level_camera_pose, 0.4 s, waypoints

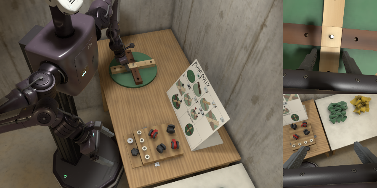R -85 948 486, 65 76 0, 4 -3 -100, 110. L -50 1344 1286, 30 95 9, 28 0 -96, 58. Base. Camera 1393, 3 79 62, 100 -3 0
R479737371565576500504497400110 L488836572530595509528500404058 B500500500

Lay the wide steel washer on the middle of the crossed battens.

R478737371565576500504497400110 L489826567530595509527501404058
